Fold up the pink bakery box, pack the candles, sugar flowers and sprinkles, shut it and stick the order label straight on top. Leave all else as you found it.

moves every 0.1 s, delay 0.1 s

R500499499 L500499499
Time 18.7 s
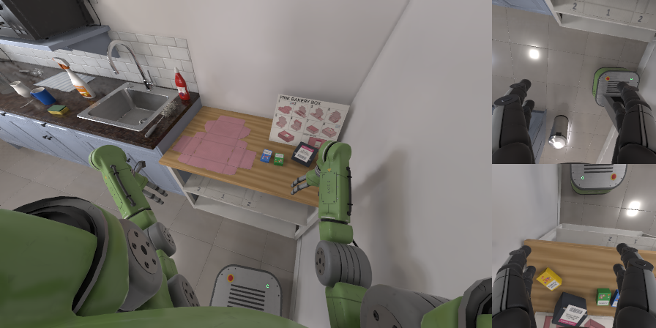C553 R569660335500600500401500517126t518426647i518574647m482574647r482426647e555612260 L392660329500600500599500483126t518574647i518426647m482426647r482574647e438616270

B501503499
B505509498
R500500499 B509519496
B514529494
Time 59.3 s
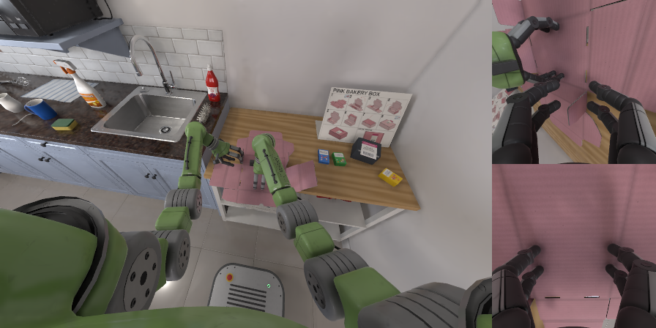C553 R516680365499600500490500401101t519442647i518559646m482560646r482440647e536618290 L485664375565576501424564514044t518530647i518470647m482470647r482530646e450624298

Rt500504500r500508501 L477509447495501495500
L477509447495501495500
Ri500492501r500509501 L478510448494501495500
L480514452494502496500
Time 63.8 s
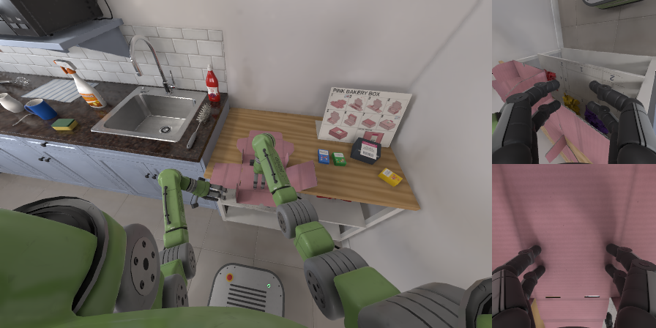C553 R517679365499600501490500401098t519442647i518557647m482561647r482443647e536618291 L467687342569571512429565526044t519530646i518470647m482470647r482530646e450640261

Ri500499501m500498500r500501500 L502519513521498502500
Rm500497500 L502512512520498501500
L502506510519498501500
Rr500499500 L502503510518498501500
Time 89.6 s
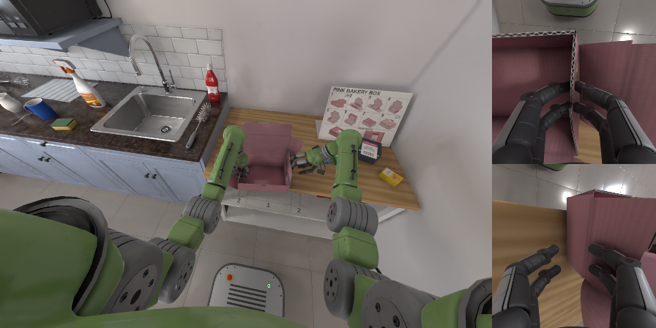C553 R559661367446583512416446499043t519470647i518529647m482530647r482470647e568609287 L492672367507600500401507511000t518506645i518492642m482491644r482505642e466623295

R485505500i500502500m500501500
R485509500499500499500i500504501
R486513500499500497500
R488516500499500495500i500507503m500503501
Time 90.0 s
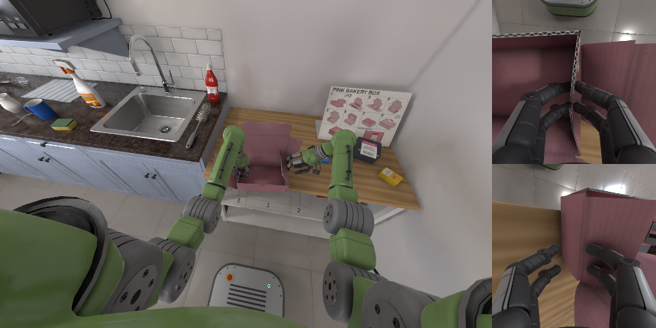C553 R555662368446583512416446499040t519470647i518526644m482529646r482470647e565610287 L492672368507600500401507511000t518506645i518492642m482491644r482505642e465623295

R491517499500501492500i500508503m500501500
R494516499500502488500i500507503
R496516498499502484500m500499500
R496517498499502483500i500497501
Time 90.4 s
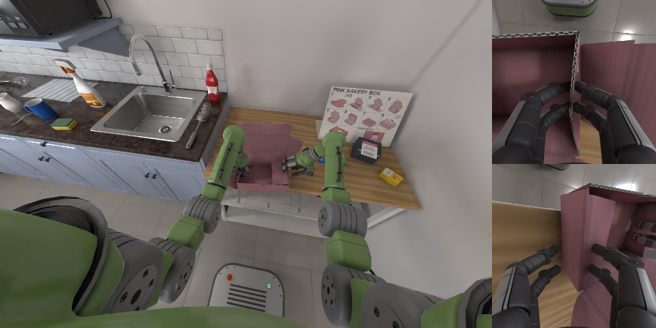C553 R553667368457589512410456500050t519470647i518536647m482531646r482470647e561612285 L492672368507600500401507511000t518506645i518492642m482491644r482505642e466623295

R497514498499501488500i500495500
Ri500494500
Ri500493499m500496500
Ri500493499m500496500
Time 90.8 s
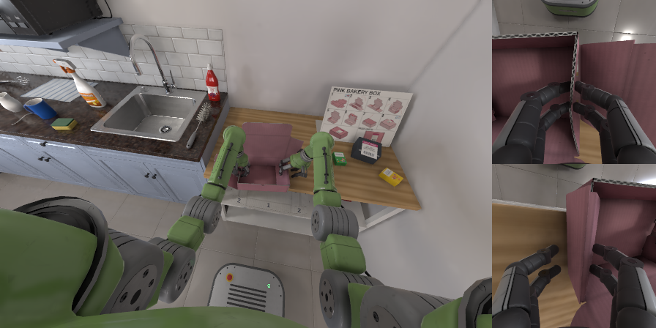C553 R552670368469594512405468501049t519470647i518535648m482532647r482470647e559614284 L492672367507600500401507511000t518506645i518492642m482491644r482504642e466623295

Ri500493499m500496500
Ri500492499m500496500
Rm500496500
R501502499500501497500t500504500i500497499m500499500r500504500
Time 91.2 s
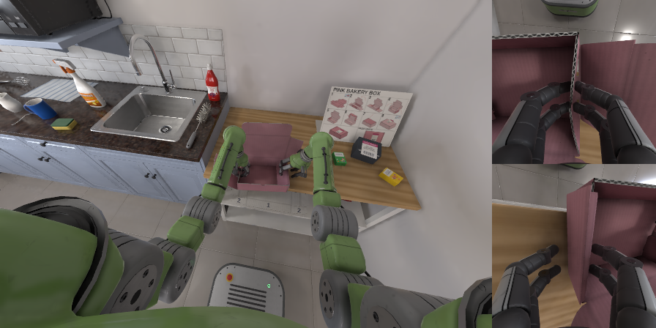C553 R552671368469594512405468501047t519470647i518533647m482530647r482470647e559614284 L492672367507600500401507511000t518506645i518492642m482491644r482504642e466623295

R500505498499501492500t500505500i500499499m500501500r500505500
R500507498499501487500t500505500r500505500
R499508499499501485500t500505500i500499500r500505500
R498507499499502486500t500505500i500499500r500505500
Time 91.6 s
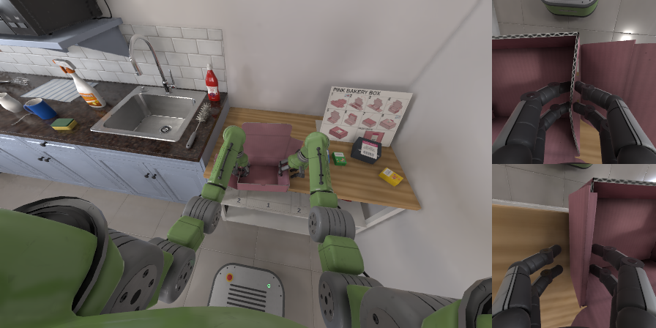C553 R552673368483598511402483503042t519476647i518534647m482532647r482475647e555615284 L492672367507600500401507511000t518506645i518492642m482491644r482504642e466623295

R499506499499502488500t500505500r500505500
R500505499500501491500t500505500i500499500r500505500
R500504499500500492500t500505500r500505500
R499503499500501493500t500505500m500499500r500505500
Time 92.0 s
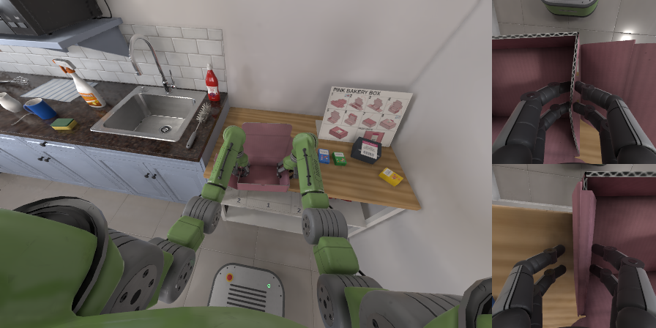C553 R552674368496599511400495505037t519481647i518534647m482532647r482480647e551616283 L492672367507600500401507511000t518506645i518492642m482491644r482504642e466623295

R499502499t500505500r500505500
Rt500505500i500499500r500505500
Rt500505500r500505500
Rt500505500r500505500
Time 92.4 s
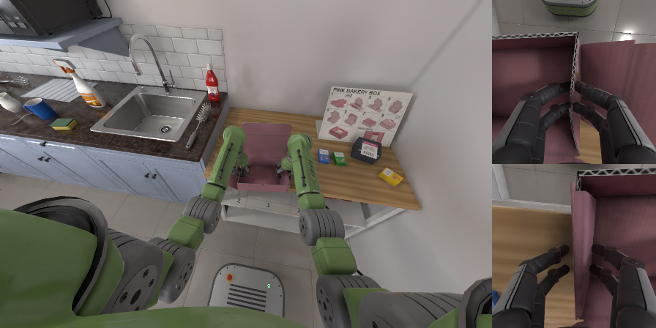C553 R551675367500599511400500506031t519487647i518534647m482533647r482486647e550616283 L492672367507600500401507511000t518506645i518492642m482491644r482504642e466623295

Rt500505500r500505500
R501501500t500505500r500505500
Rt500505500r500506500
Rt500502499i500497500m500497500r500503499
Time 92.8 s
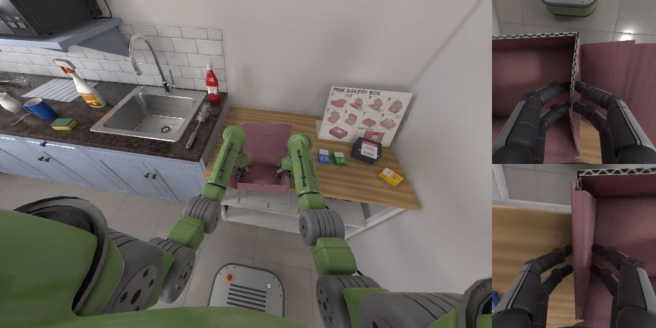C553 R551675368500599511400500506025t519493647i518534647m482533647r482491647e550616283 L492672367507600500401507511000t518506645i518492642m482491644r482504642e466623295

Rt500514492i500475493m500476493r500521488
Rt500525483i500457483m500458482r500535474
Rt500531477i500450474m500450473r500541465
Ri500455477m500455476r500539467
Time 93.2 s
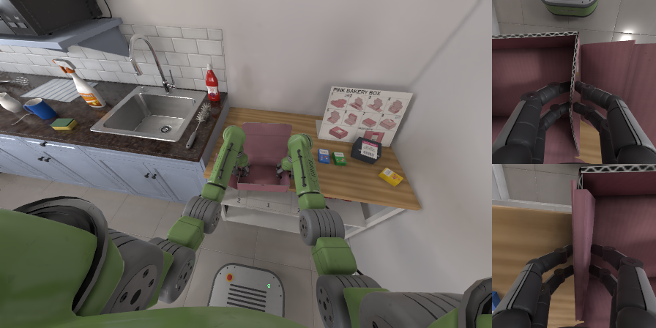C553 R552676367501599511400500506009t519499644i518523644m482523644r482498644e550616283 L492672367507600500401507511000t518506645i518492642m482491644r482505642e466623295

Rt500525482i500465482m500463481r500535472
R501498501500500500500 L502503501
R511499505500501500500 L509503506500502500500
R521499509500503500500i500464481m500463480 L516502512500503500500
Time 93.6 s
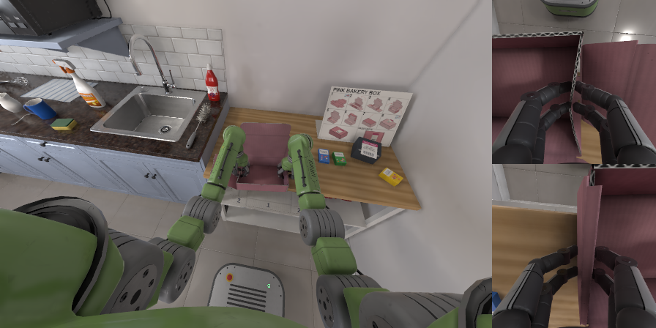C553 R553676368500599511400500506003t519502642i518520643m482520643r482502642e551616285 L493672368507600500401507511000t518506645i518492642m482491644r482505642e467622296

R527500511500504500500 L520503515499503500500
R528500511500504500500 L521503515499503500500
R528499511500504499500 L520503514500503500500
R528499510500504499500 L520503513500503500500
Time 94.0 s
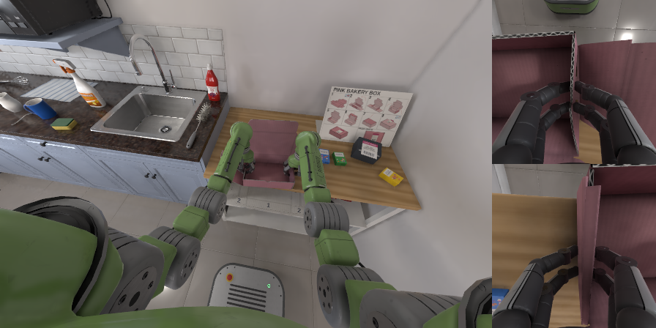C553 R563676372501599510401500510003t519502642i518520644m482521644r482502642e556613289 L501672374507600499402507516000t518505645i518492642m482491644r482504642e471617303

R528499510500505500500m500461479r500533473 L519503514500503500500
R524499509500504500500 L519503514500503500500
R514499506 L519503514500503500500
L517503512500503500500
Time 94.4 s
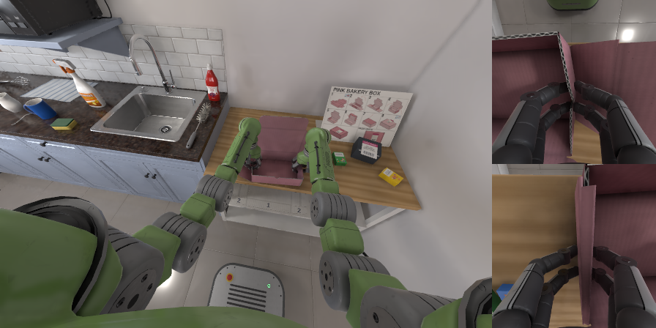C553 R573676376501599510401500515003t519501643i518520644m482521644r482503642e560609294 L509672381507600498402507520000t519505645i518492642m482491644r482504642e477611311

L510503506
R498499499500501499500
R498499499
hold
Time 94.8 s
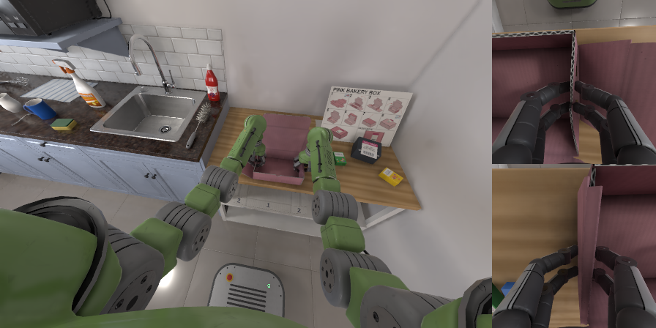C553 R574676377502599511401500516003t519502643i518520644m482520644r482502643e560610294 L513672383507600498403507522000t518505645i518492642m482491644r482505642e478608313

R499500499t500517490i500475489m500473488r500524484
R500501499t500504498i500493498m500493498r500506497
R500501499t500499500i500501500m500501500r500499500
Rt500499499i500501500m500501500
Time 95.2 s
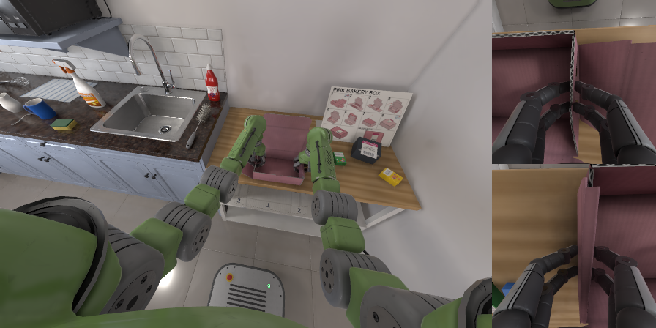C553 R574676377502599511401500516006t519500644i518522644m482522644r482500644e560610294 L513672383507600498403507522000t518505645i518492642m482491644r482504642e478608313

R500499499t500499499i500501500m500501500r500499499
R500498499t500498500i500501500m500501500r500499500
Rt500489501i500507501m500507501r500489501
R499498500t500481502i500512501m500512501r500480502
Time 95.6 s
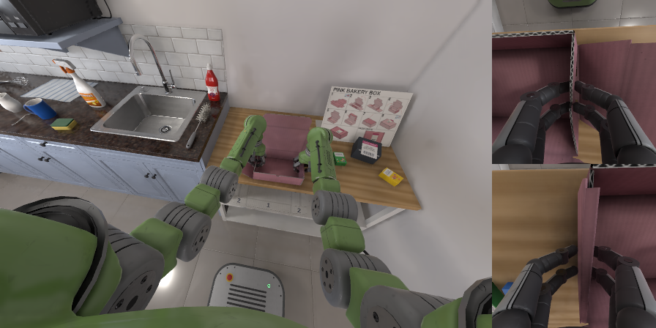C553 R574676377502599510401500516017t519493644i518526645m482526645r482495644e560610294 L513672383507600498403507522000t518505645i518492642m482491644r482504642e478608313

Rt500483503i500511502m500511502 L499503499
Rt500489502i500505501m500505501r500487502
Ri500499501m500499501
R499492500499500501500t500503500i500496500m500496500r500502501
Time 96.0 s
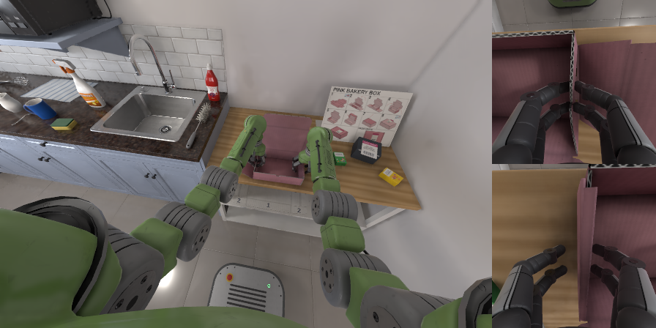C553 R574675377502599510401500516039t519479646i518534646m482534646r482479646e560609294 L513672383507600498403507522000t518505645i518492642m482491644r482504642e478608313

R496471501496500501500t500504500i500495500m500495500e501484511
R493455502493499500500t500504500i500495500m500495500r500504500e499473519
R493455503492499497500t500504500i500495500m500495500r500505500
R495468502493500494500t500504500i500495500m500495500r500505500
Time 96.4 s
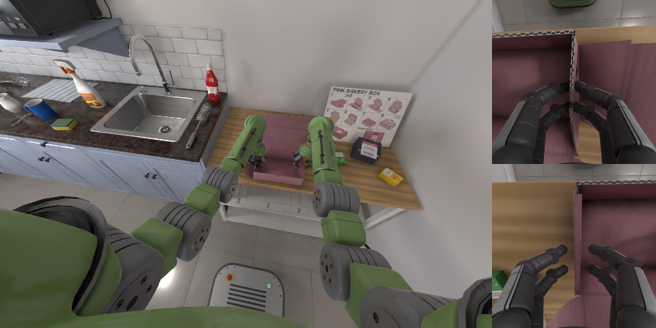C553 R572662377503600503401502515029t519484646i518528646m482528646r482483646e559601299 L513673383507600498403507522000t518505645i518492642m482491644r482504642e478608313

R496484501495500489500t500504500i500495500m500495500
R498496500496500485500t500504500i500496500m500495500r500505500
R499502499497500484500t500504500i500496500m500495500r500505500
R499502499498500486500t500504500i500496500m500495500r500505500
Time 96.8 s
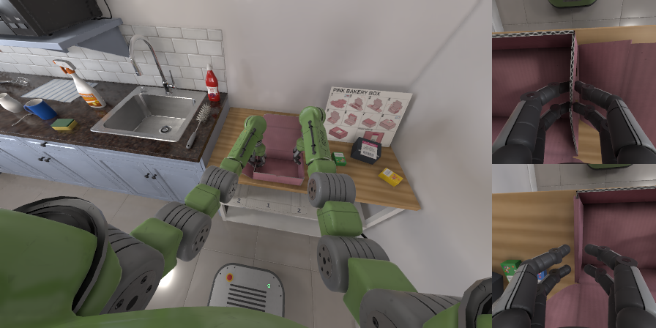C553 R572658378521598497403522515018t519489646i518523646m482522646r482489647e554598302 L513673383507600498403507522000t518505645i518492642m482491644r482504642e478608313

R499503499499500491500t500504500i500496500m500495500r500505500
R499504499t500504500i500496500m500495500r500505500
R500505499t500504500i500496500m500495500r500505500
R500505499t500503500i500496500m500495500
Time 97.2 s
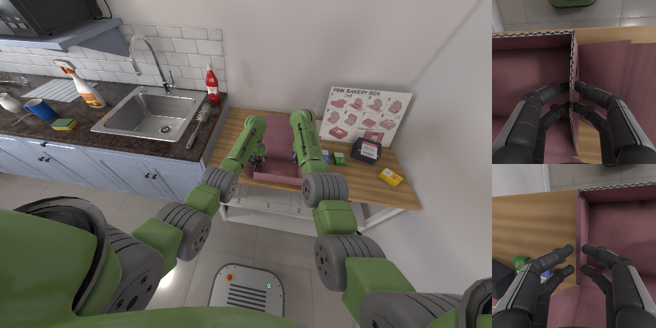C553 R572660377529596496405529515008t519494646i518518646m482516646r482495647e552599303 L513673383507600498403507522000t518505645i518492642m482491644r482504642e479608313

R500506500i500496500m500495500
R499507500i500496500m500495500
R498508499i500496500m500501500
R499509499i500496500
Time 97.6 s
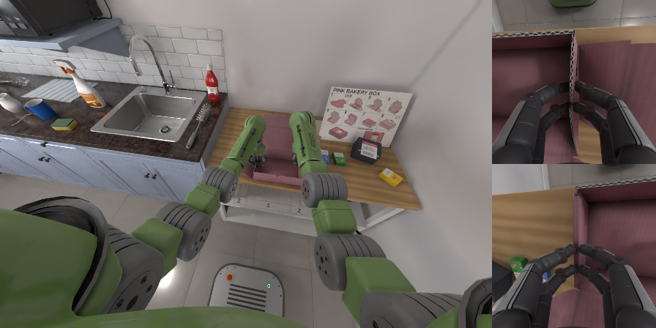C553 R572662378529596496406529515003t519495646i518514646m482512646r482495647e552600303 L513673383507600498403507522000t518505645i518492642m482491644r482504642e479608313

R499511499i500499500
R499512498499500501500t500505498i500493497m500490497r500509496
R499511498499500504500i500492497m500490497
R500510498500500509500
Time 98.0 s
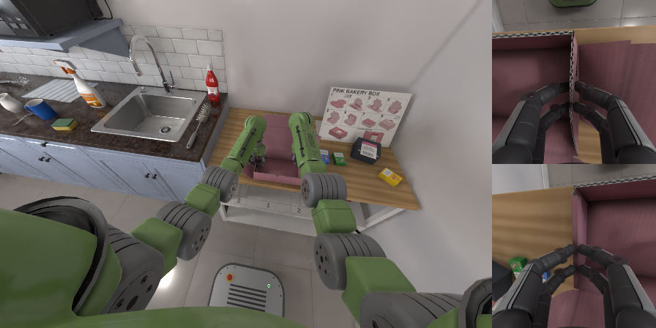C553 R572662379528596497405528515001t519495646i518513646m482512646r482495646e552600304 L513673384507600499403507522000t518505645i518492642m482491644r482505642e479608314

R501510498501500513500
R502509498501499516500
R501508498501499517500
R500508498501500516500
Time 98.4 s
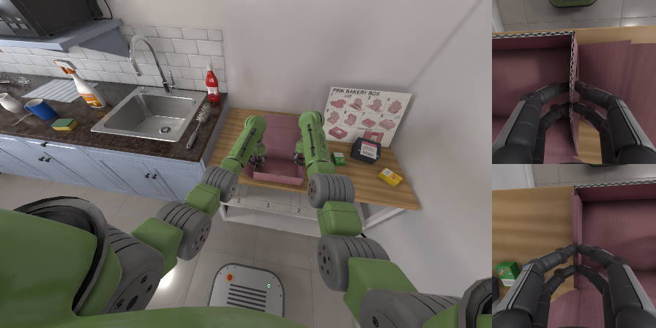C553 R572662379509600500402509515001t519496646i518513646m482512646r482495645e558599302 L513673384507600499403507522000t518505645i518492642m482491644r482505642e479608314

R499508498501500510500
hold
hold
L498502499t500501500i500509496m500510496r500496499
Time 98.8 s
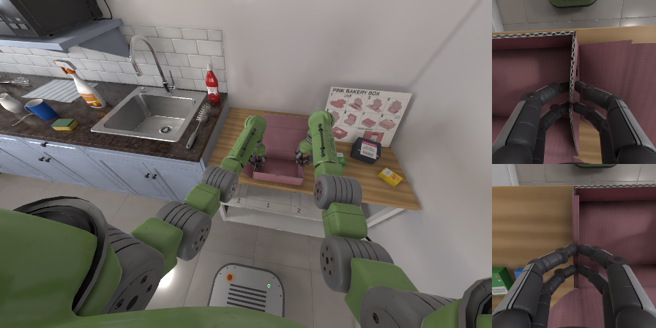C553 R572662378501600501401501515000t519497646i518513646m482512646r482495645e560600301 L513673384507600499403507522000t518505645i518492642m482491644r482505642e479608314

L499501499t500501500i500502499m500503499r500499500
L499500499i500499500m500499500r500500499
L499495499t500499499i500498500m500498500r500500499
L498476499t500500499i500497500m500498500r500501499
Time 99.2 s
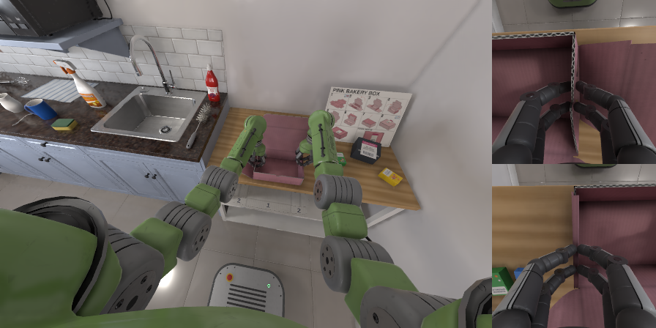C553 R572662378501600501401501515000t519497645i518512646m482511646r482496645e560600301 L513672383507600498403507522002t518508646i518490643m482489644r482507643e478608313

R497508498 L495457501t500501499i500497500m500498500r500502500
L481458505501499496500t500510500i500491502m500492501r500509502
L465472509501499491500t500516501i500484503m500485502r500517503
L451486512500499488500t500519501i500481503m500482502r500520503
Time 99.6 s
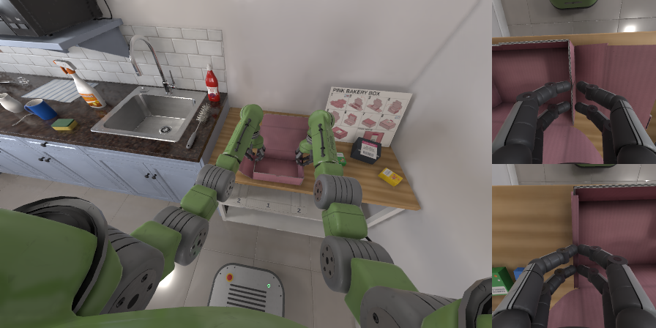C553 R572662379501600502401501515000t519499645i518512646m482511646r482496645e559600301 L505657385513599500403513521018t518517646i518482644m482482645r482514644e473606313

L444493514500499486500i500486502r500515502
Re500501501 L442497515501498486500i500493501m500494500e460507505
Re500500501 L442498515501498486500i500499500m500498500r500504501e461505506
L447500513501498487500i500501501
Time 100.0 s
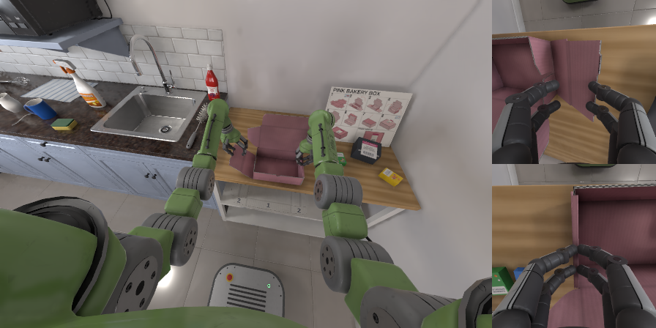C553 R572661378501600502401501516000t519499645i518512646m482511646r482495645e560599301 L483654391533595501407532520044t518529646i518470646m482470646r482529646e457608314

L454504512501499488500
L472514507501499493500
L488522503
L498517500500500500500
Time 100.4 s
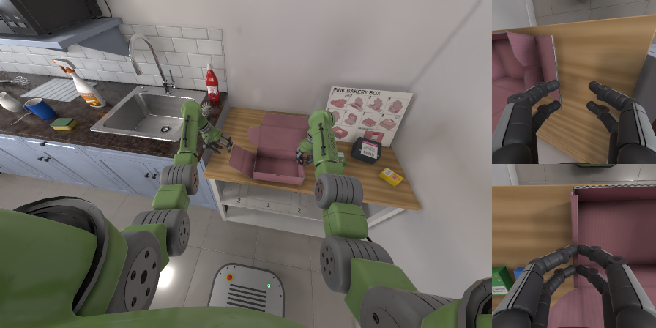C553 R572661378501600501401501516000t519498645i518512646m482510646r482495646e560598301 L470659394543590503411542519043t518529646i518470647m482470646r482530646e449609316

hold
L500501499
hold
hold
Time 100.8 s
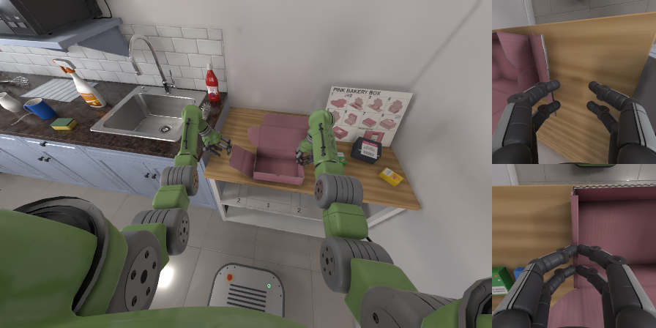C553 R572661378501600502401501516000t519498645i518512646m482510645r482495646e560598301 L470661394543590503411542519043t518529646i518471647m482470646r482530646e448609316

hold
L500508499
L501513498
L509505497500499501500
L517491496501499502500
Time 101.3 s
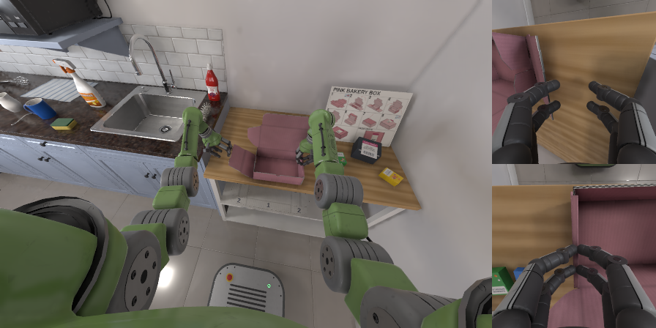C553 R572661378501600502401501516000t519498645i518512646m482510645r482495646e560598301 L470664394543590503411542519043t518529646i518471647m482470646r482530646e449611315

L523482496501499504500m500498501
L526481495500500505500i500498499
Rt500503498i500493497m500494497r500511496 L532486495499501500500i500496500m500495502
Rt500504498i500492496m500492497r500512495 L536494494498501493500i500495500m500494502
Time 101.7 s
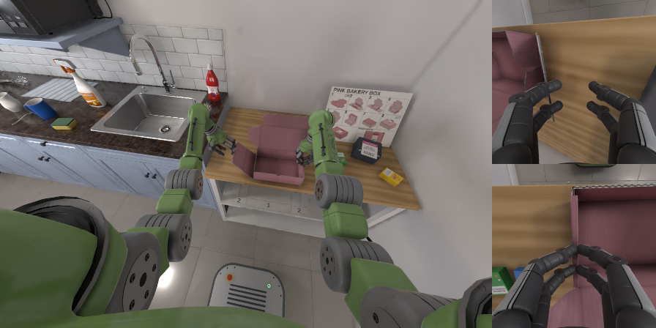C553 R572661379501600502401501516000t519498645i518511646m482509645r482495646e560598301 L479657393539592504409538518041t518529646i518472646m482473646r482530646e454610314

Rt500505498i500490496m500491497r500513495 L535502494497501487500m500495501
Rt500506497i500489495m500490496r500515494 L533511495497502485500i500498501
Ri500488495m500488495r500516493 L530510496498501489500i500501500
Rt500507496i500487494m500487494r500517492 L528510495
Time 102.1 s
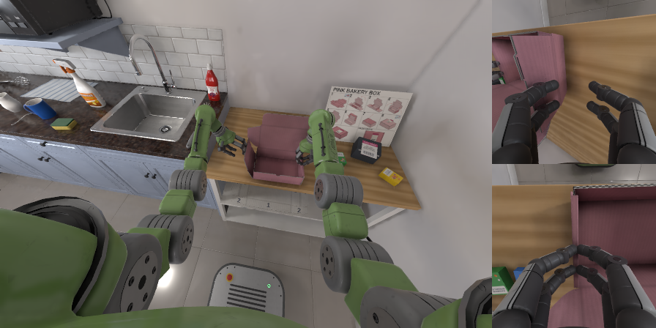C553 R572661378501600502401501515000t519499645i518511645m482510645r482496646e560598301 L493658390555583500418554519045t518529646i518468647m482468647r482530646e456611313

Rt500508496i500486494m500485494r500518492 L524508496500500500500m500500501
Rt500509495i500485493m500484493r500519491 L519506497501500502500m500501500
Rt500510495i500484493m500483492r500520490 L514502498
Rt500511494i500483492m500482491r500521489 L512500497
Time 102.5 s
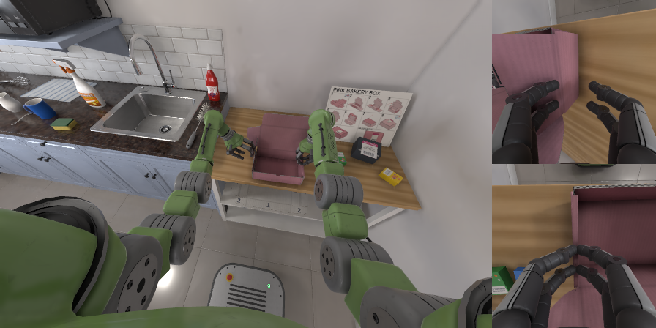C553 R572661378501600502401501515000t519499645i518510645m482510645r482496646e560598301 L502661389555583500418554519044t518529646i518470646m482469647r482530646e459613312

Ri500482491m500480490r500522488 L512499498
Rt500512493i500481490m500479489r500523487 L513502498i500499501m500499500
Rt500513492i500479489m500478488r500525486 L514505498
Rt500514492i500478489m500477488r500526485 L515509497i500495502m500496501
